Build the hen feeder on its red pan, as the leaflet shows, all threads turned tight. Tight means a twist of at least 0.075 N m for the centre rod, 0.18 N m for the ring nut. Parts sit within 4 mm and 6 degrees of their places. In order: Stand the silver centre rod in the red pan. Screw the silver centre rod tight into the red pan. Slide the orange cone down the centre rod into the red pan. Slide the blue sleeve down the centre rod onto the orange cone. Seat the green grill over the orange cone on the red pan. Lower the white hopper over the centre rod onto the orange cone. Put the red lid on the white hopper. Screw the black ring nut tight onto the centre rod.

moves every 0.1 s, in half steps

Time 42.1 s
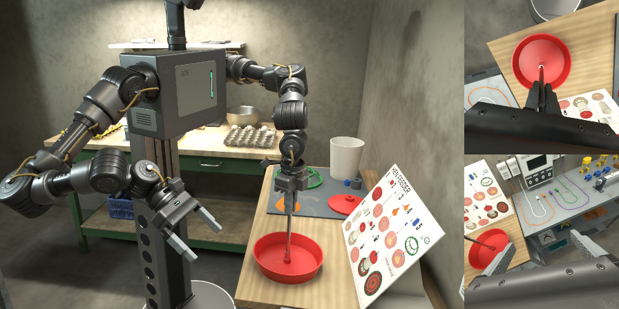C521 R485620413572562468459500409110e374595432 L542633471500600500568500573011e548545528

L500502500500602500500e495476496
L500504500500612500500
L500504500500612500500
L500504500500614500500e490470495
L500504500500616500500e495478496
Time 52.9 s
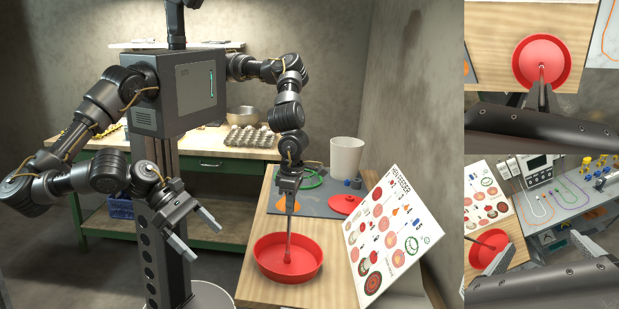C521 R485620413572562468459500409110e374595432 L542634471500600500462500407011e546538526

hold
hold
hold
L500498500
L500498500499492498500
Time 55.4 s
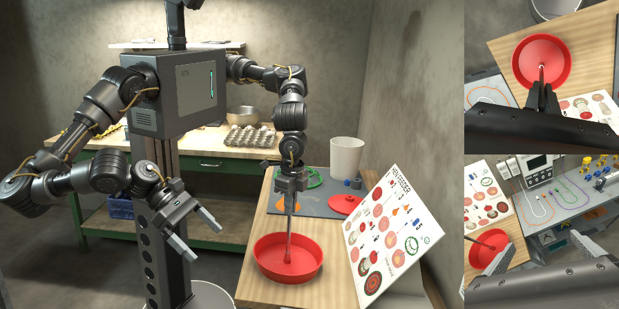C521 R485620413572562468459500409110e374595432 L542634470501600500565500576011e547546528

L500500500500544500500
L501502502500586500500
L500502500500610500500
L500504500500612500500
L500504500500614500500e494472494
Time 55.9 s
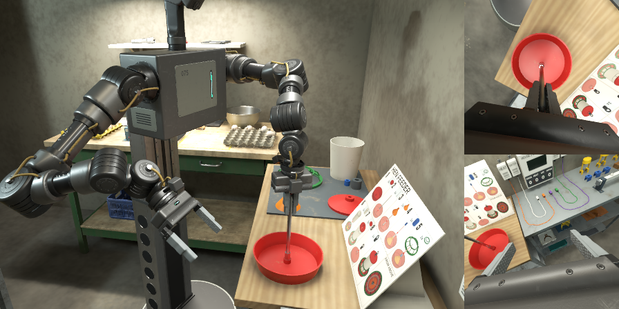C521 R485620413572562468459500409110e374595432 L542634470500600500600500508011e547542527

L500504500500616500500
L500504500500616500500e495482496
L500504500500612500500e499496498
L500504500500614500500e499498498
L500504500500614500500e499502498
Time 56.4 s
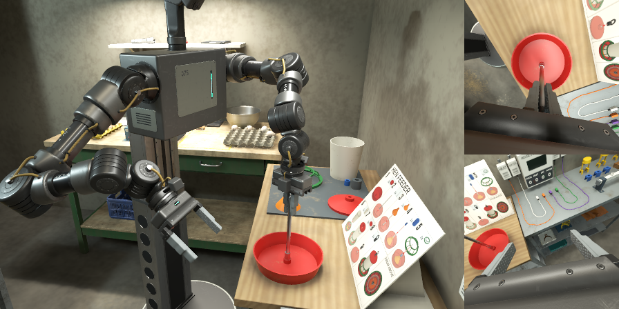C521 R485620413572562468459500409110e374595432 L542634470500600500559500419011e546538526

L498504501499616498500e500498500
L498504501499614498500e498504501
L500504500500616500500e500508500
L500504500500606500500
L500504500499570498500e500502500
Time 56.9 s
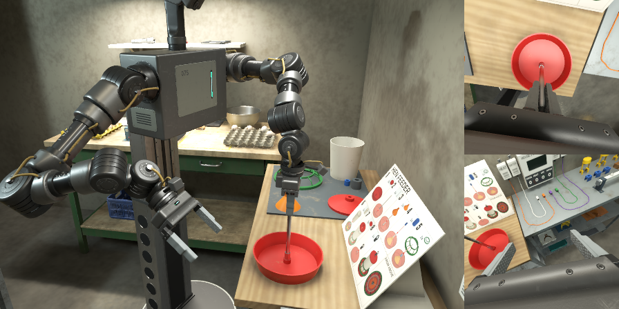C521 R485620413572562468459500409110e374595432 L542634470500600500474500403011e546537526

hold
hold
L500504500500500500500
hold
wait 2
L500504500500498500518
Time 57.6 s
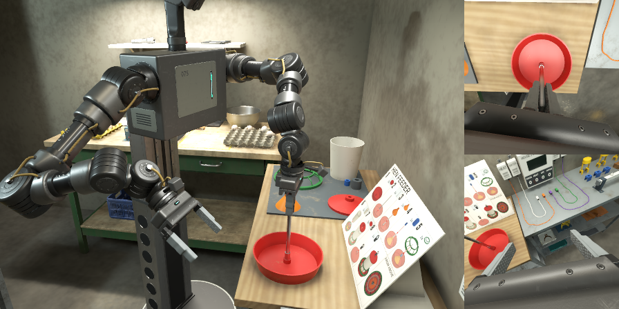C521 R485620413572562468459500409110e374595432 L542634470500600500462500407011e546538526

hold
hold
hold
hold
hold
L499498503499476498500
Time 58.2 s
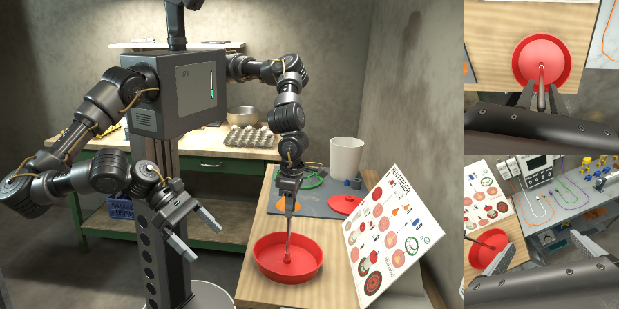C521 R485620413572562468459500409110e374595432 L542635470500600500463500407029e546538526

L501498502500434500500
L501498502500400500500
L502500499500386500500
L500500500500386500500
L501500502500386500500e503514501
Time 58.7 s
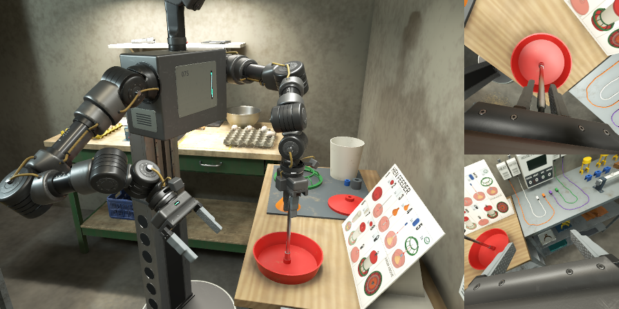C521 R485620413572562468459500409110e374595432 L542634470500600500541500409029e547544527

L501500502500386500500e500496500
L498500501500386500500e498492497
L497498499500386500500e497500499
L500498500500386500500e500500500
L501500502500386500500e501500502
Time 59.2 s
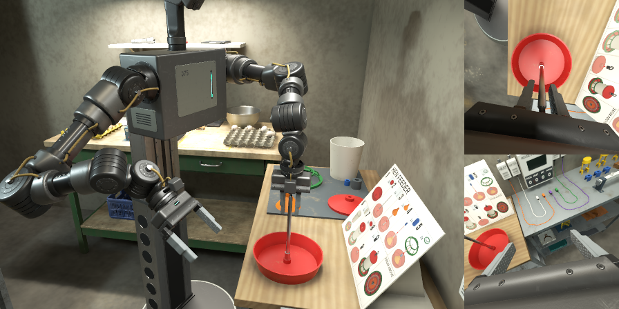C521 R485620413572562468459500409110e374595432 L542634470501600500599500486029e547544527

L501498502500386500500e501502502
L501498502500386500500e499500503
L500498500498386501500
L500500500500410500477
L500502500500452500500
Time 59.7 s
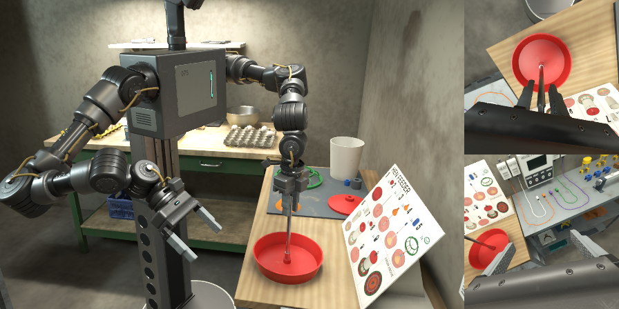C521 R485620413572562468459500409110e374595432 L542634471500600500568500573029e548546528

L500500500
hold
hold
hold
L500500500500524500500
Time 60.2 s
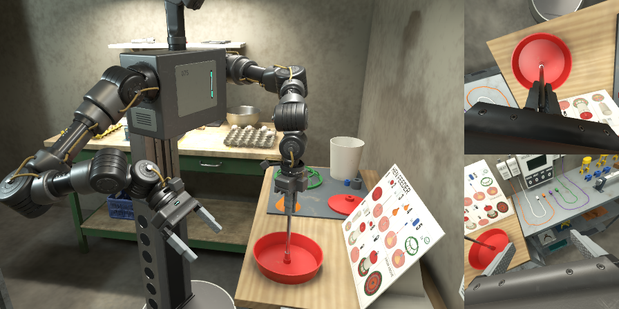C521 R485620413572562468459500409110e374595432 L542634470500600500565500576011e548546528

L500500500500568500500
L498502501500602500500e497472495
L500504500500614500500
L500504500500614500500
L500504500500614500500
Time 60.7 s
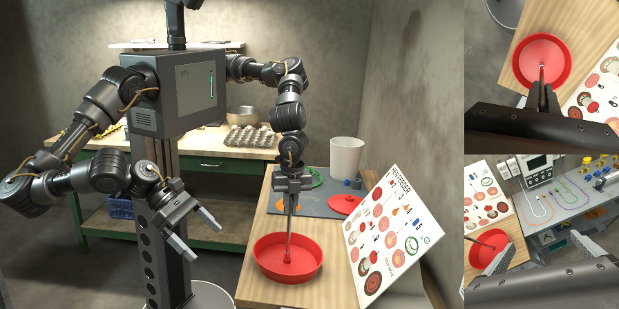C521 R485620413572562468459500409110e374595432 L542634470500600500600500497011e547541527

L501504502500614500500
L501504502500614500500e496488498
L501504502499616498500e498500501
Re500500500 L501504502499614498500e500504500
L501504502500614500500e500504500
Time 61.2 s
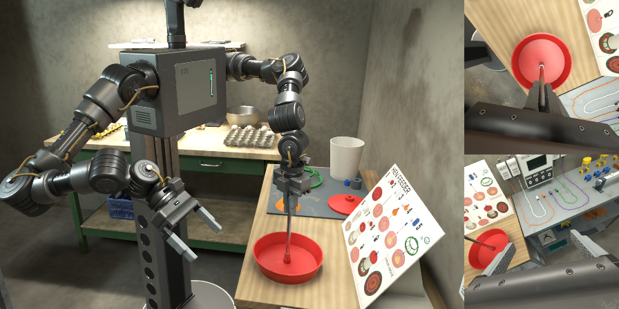C521 R485620413572562468459500409110e374595433 L542634471500600500552500414011e546538526

L500504500500616500500e502504499
L502504499500616500500e497504499
L500504500499616498500e500500500
L500504500499592498500
L502504499500546500500
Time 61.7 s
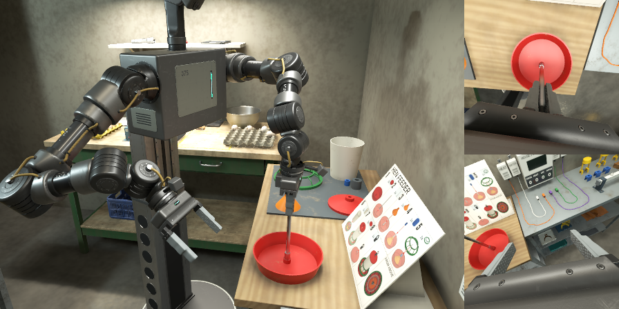C521 R485620413572562468459500409110e374595432 L542634471500600500464500407011e546537526

hold
L500504500499502498500
hold
hold
L502504499500498500518
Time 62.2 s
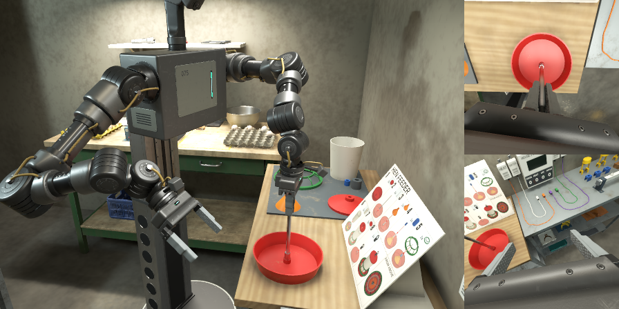C521 R485620413572562468459500409110e374595432 L542634471500600500462500408011e545537526

hold
hold
hold
L499498503499492498500
L499498503499454498500
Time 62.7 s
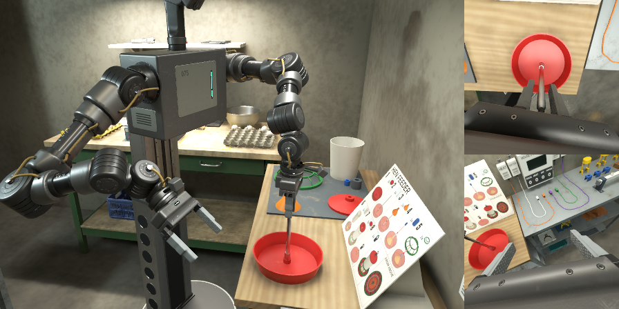C521 R485620413572562468459500409110e374595432 L542635471501600500467500406029e545537526

L500498500500414500500
L500500500500392500500
L502500499500386500500
L501500502500386500500e505522504
L501498502500386500500e501510502
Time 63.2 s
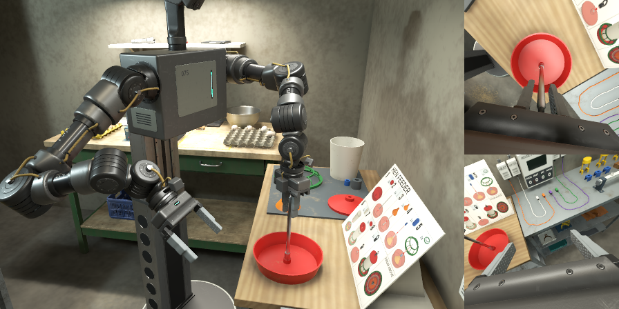C521 R485620413572562468459500409110e374595432 L542635470500600500557500418029e547544527

L501498502500386500500e499500503
L498498501500386500500e498500501
L498498501500388500500e501504502
L500498500500394500477e499500503
L500500500500432500500
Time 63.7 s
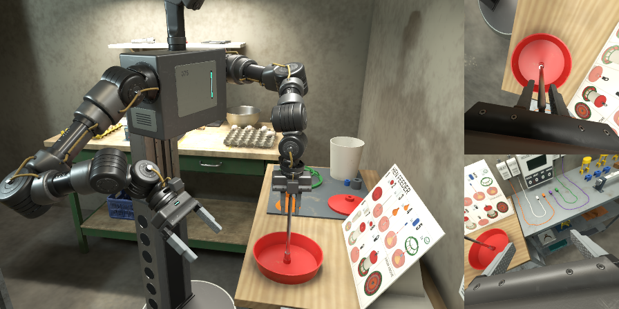C521 R485620413572562468459500409110e374595432 L542634471501600500600499500029e547544527

L500500500500472500500
hold
hold
hold
L500500500500506500500
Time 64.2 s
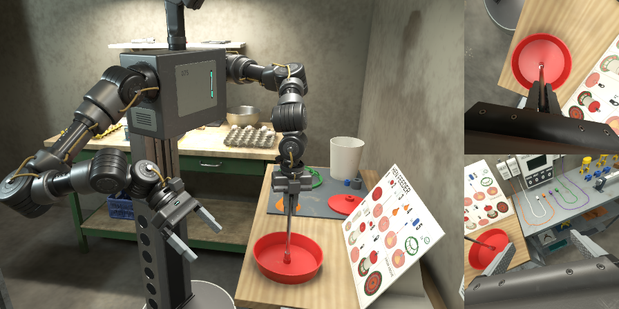C521 R485620413572562468459500409110e374595432 L542634471500600500600500505011e547544527

L500500500500534500500
L500502500500564500500
L500504500500582500500
L500506500500584500500e495480496
Re499500498 L500506500500586500500
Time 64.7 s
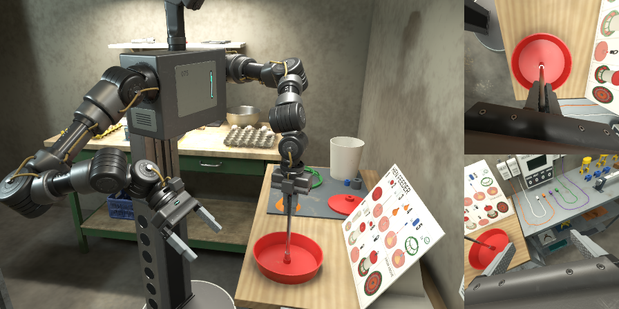C521 R485620413572562468459500409110e374595432 L542634471500600500586500448011e546541527

L500506500500588500500
L500506500500594500500e498490497
L500506500500598500500e502504499
L500506500500596500500
L500506500500590500500e502504499
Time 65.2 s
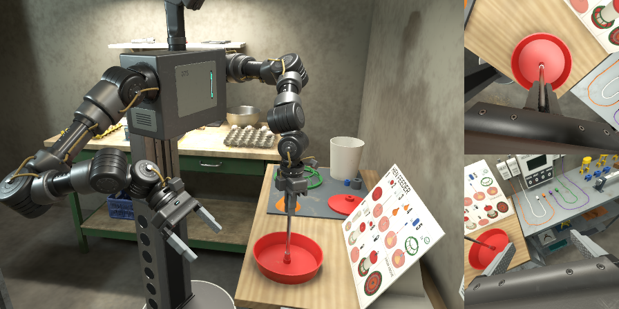C521 R485620413572562468459500409110e374595432 L542635471500600500521500402012e546538526

L500504500500582500500
L501504502500574500500e501506502
L503504501500562500500
L502504499500550500500
L500504500500532500500e502504499
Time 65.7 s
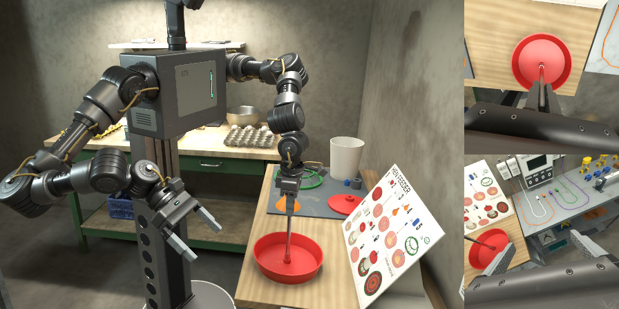C521 R485620413572562468459500409110e374595432 L542635471500600500467500406012e545538526

L500504500
hold
hold
L500504500500500500518
hold
hold
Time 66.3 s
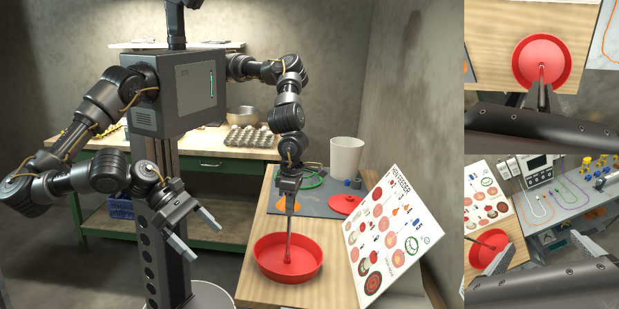C521 R485620413572562468459500409110e374595432 L542635471500600500464500407021e546539526

hold
L500494500
L498466501
L501432502
L502408503499500498500
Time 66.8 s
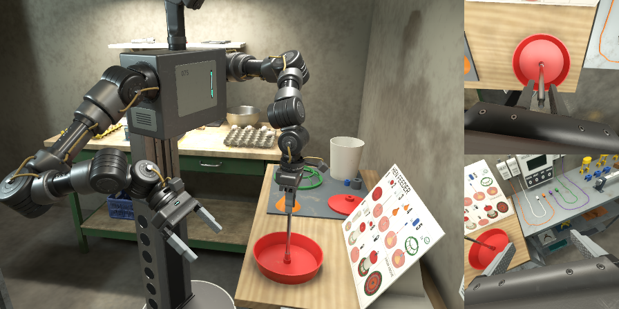C521 R485620413572562468459500409110e374595432 L542629470500600500464500407029e546534527

L500404512497502499500
L503424543491506496500
L510450576483512492500
L513472600475516487500
L513482612472518485500
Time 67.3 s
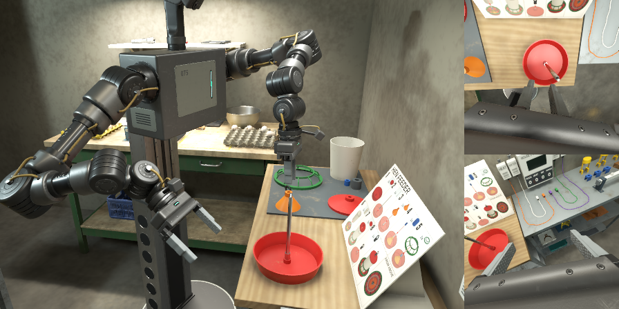C521 R485620413572562468459500409110e374595432 L543612483506599489457493410029e561519543

L511490616473518484500
L512496613477518482500
L513510607480518479500
L516524601481516477506
L523540589481516477500
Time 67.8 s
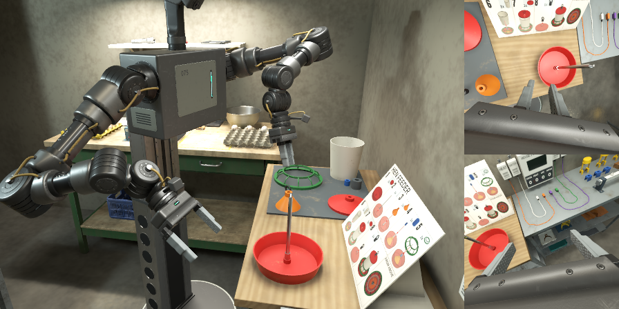C521 R485620413572562468459500409110e374595432 L547612511520592466442483421029e576519566

L530556578482514476512
L536576569485512476500
L536586562486512478505
L528572553491508482500
L516550544493504485500
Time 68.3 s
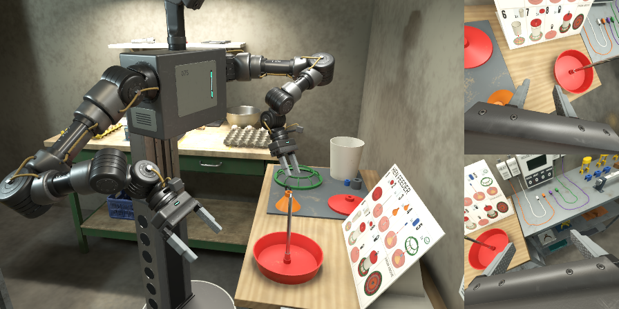C521 R485620413572562468459500409110e374595432 L554630529532582452431486429046e584544583

L505534535494504490500e508568573
L500532531495504492500e506582600
L502532529496502493500e495612642
L500530531496502493505e472630671
L503522531496502493500e451620670
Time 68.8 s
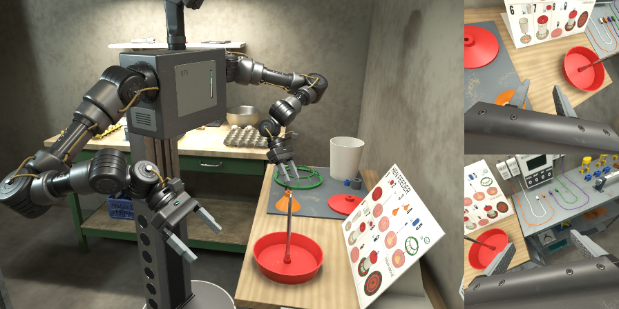C521 R485620413572562468459500409110e374595432 L555639537537577448428489432047e583568611

L500512526496502493500e436604651
L494506518495502496500e419600635
L496504517497502495500e404598626
L501504516496504493500e395590608
L506504520496502493500e395576589
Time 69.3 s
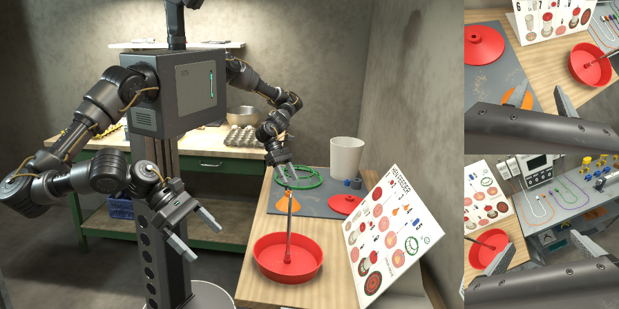C521 R485620413572562468459500409110e374595432 L554643543539575446426491433051e563592643

L505506523496502493500e404564569
L507506522496502493500e415548553
L503508520496502493500e429536542
L501510525495502492506e428528540
L496518550493502485500e408522560
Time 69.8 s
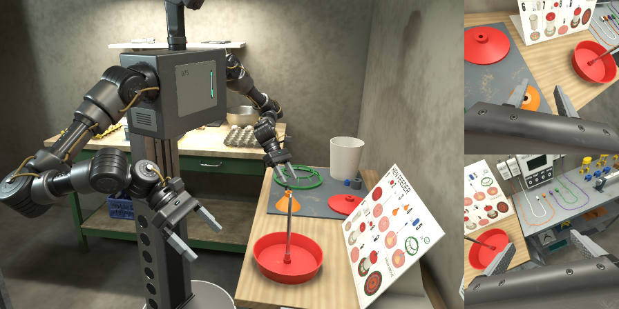C521 R485620413572562468459500409110e374595432 L554646550542571444424494435053e543602657

L493524573492504479500
L497530559496502482500
L501530525497502488500
L504522500
L503510493
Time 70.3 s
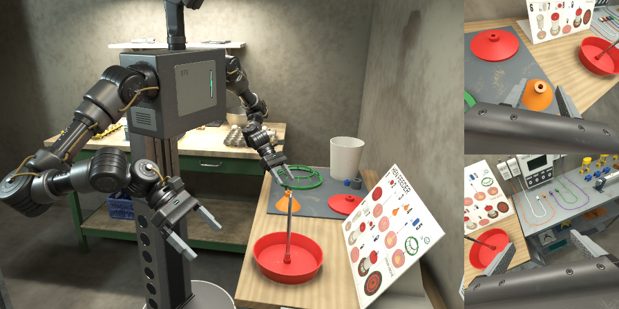C521 R485620413572562468459500409110e374595432 L554652560549564441423500437057e529603667

hold
hold
hold
hold
L508524490
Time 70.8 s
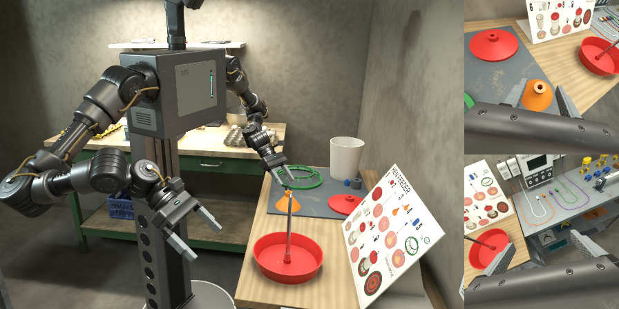C521 R485620413572562468459500409110e374595432 L554652560549564441423500437057e529604666

L514546482500500500490
L515554479
L513546483500500500487
L510530489
L504514495500500500477
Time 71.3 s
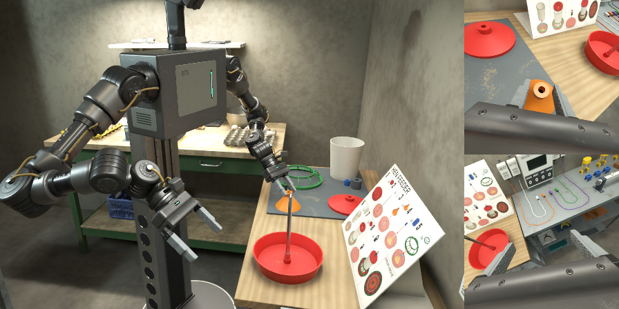C521 R485620413572562468459500409110e374595432 L557663555549564441423500437044e529608661

L502504499
hold
hold
L500496500
L500470500
L500438496500500500490
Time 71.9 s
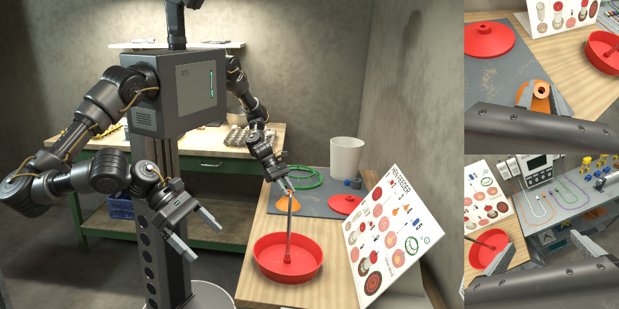C521 R485620413572562468459500409110e374595432 L557662555549564441423500437028e529608661

L498420478500502500500
L496416455500506500500
L495420435500510500500
L497426419498512501500
L499436416498512501500
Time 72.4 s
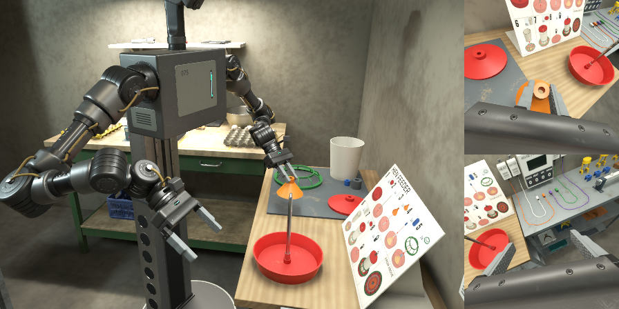C521 R485620413572562468459500409110e374595432 L556641543546564438419500441028e538608654

L500442417498510501500
L500452432501508502500e624438415
L498462447501508502500
L496470460501506502500
L494472464501506502500e609388392
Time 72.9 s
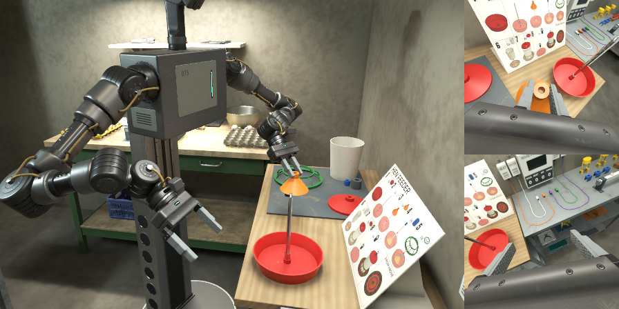C521 R485620413572562468459500409110e374595432 L557629526541563434415500447028e566593632

L493472462501506502500e597376371
L492470460501506502500e583360349
L493466459503506501500e562352339
L494462457503506501500e535364348
L491456451504508502500e512374368
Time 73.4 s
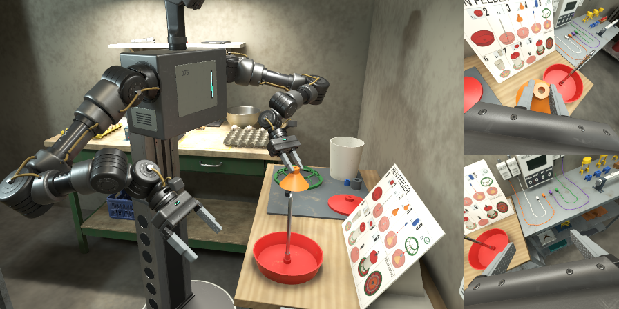C521 R485620413572562468459500409110e374595432 L554619515537563431412500452028e584562598

L482444445503510501500e494378377
L473432434503512501500e483386390
L470432425502514499500e480416418
L469440416502516499500e482450445
L472454406500516500500e485480460
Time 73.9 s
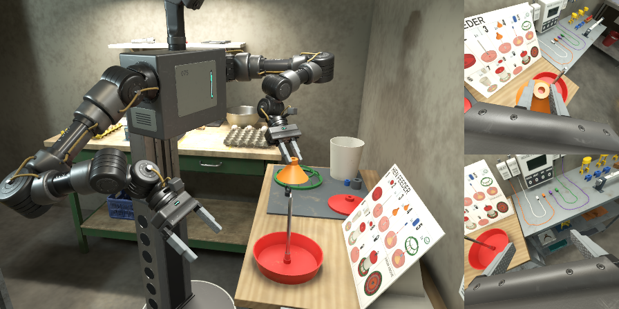C521 R485620413572562468459500409110e374595432 L548604498530564429407501462028e582538574

L477466399498516501500
L479484395498518501500
L480498397498518501500
L483506409498514501500
L488506432498510501500
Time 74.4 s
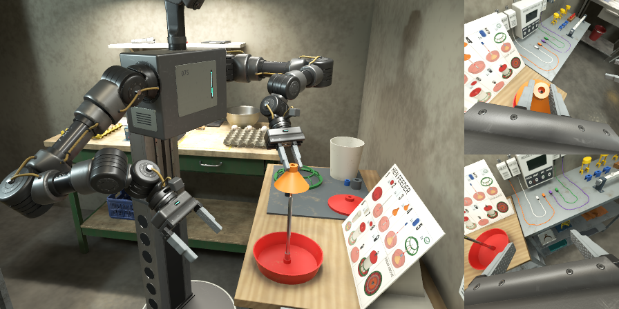C521 R485620413572562468459500409110e374595432 L543600472519564426403500475028e578543564

L493504467
hold
hold
hold
hold
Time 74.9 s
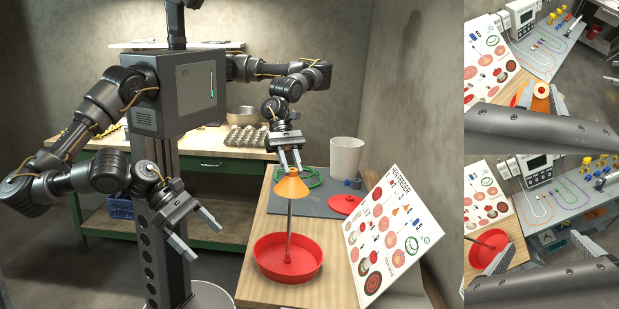C521 R485620413572562468459500409110e374595432 L543600468517564425403500478028e577545562

hold
L500526500
L498550501499502498500e500538507
L501564502
L501560502
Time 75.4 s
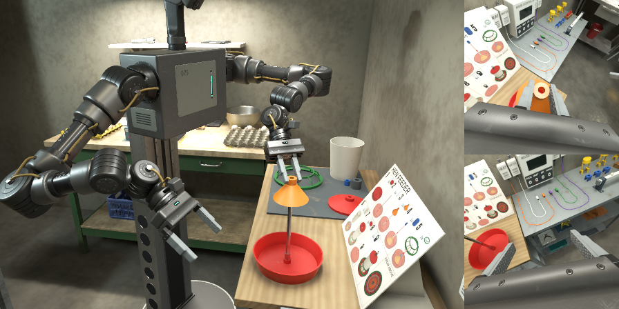C521 R485620413572562468459500409110e374595432 L543608468517564425402501478028e577551563

L501552502
L500544500
L498540501
L498546501
L501558502
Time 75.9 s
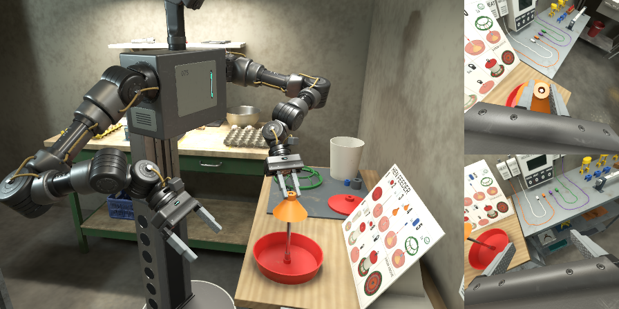C521 R485620413572562468459500409110e374595432 L542621468517564425402501478028e576562566

L501574502
L501584502
L501588502e484552505
L499588503
L498586501
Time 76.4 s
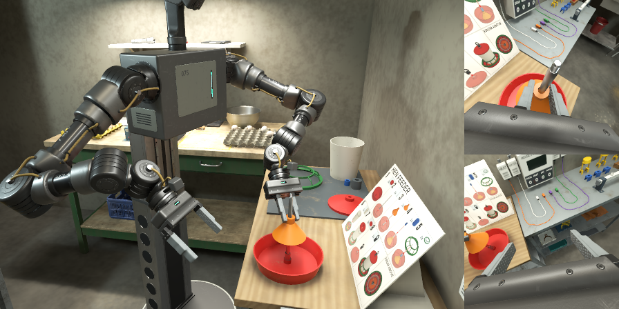C521 R485620413572562468459500409110e374595432 L543642468517564425402501478028e573575568

L498586501
L500584500
L501574502
L501558502
L498540501
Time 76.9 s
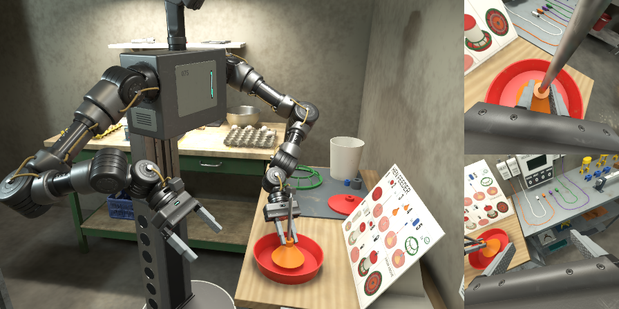C521 R485620413572562468459500409110e374595432 L543661468517564425402501479028e567587567

L498528501
L500514500
hold
hold
L501502502500500500522
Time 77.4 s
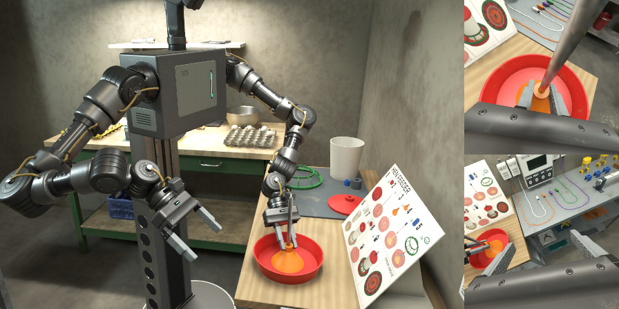C521 R485620413572562468459500409110e374595432 L543665468517563425402501479028e565589567

hold
hold
hold
L498496504
L493482526
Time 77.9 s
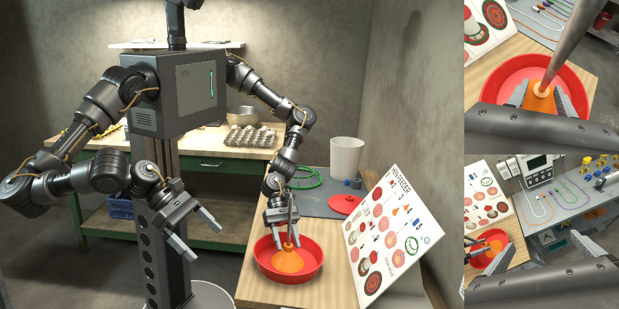C521 R485620413572562468459500409110e374595432 L542665468517563425402501479050e565589567

L492466552500498500500
L500460575500494500500e538472549
L513462589500490500500e538476561
L535476594500484500500e532486574
L555492595500476500500e525498581
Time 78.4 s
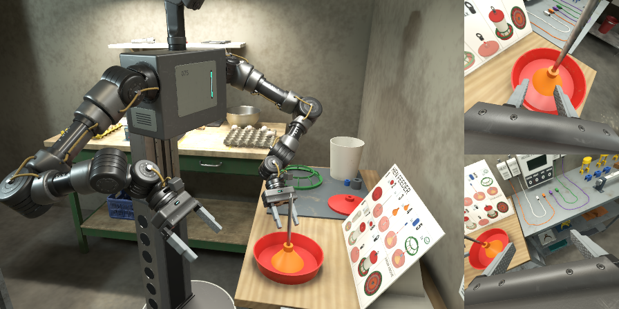C521 R485620413572562468459500409110e374595432 L546657489524564427405501470050e574584581

L565502594497472499500e518502581
L569504596497472499497
L569502596499472498497e505512591
L570502598499470498500e498518598
L568502597499470498500e494514593
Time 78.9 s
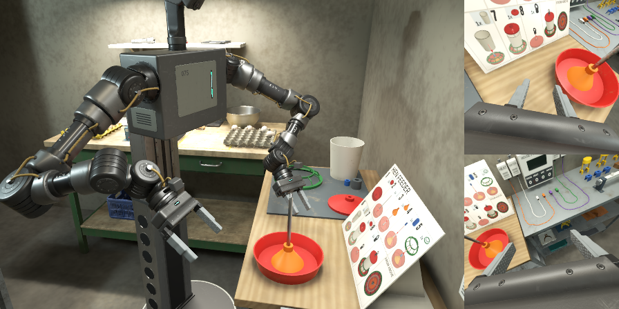C521 R485620413572562468459500409110e374595432 L563657514542563434415500447047e576586604

L569502596499470498500e495502583
L569502596499472498500e496496576
L569502596497472499500e495492571
L568502597497472499500e493490568
L567502595499470498500e490490567
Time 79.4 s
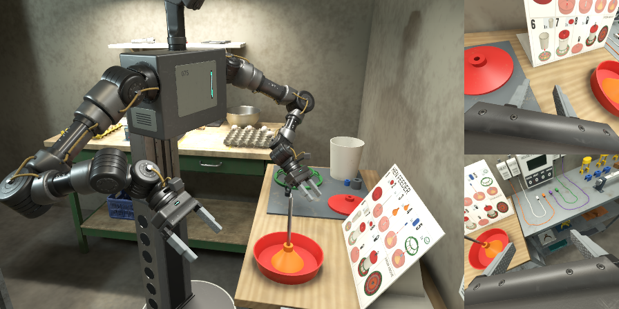C521 R485620413572562468459500409110e374595432 L580658539557561446431500427047e574585624

L567502595499470498500e481496575
L567502600499470498500e479492577
L567500600499472498500
L565500596499472498500
L567502595499472498500
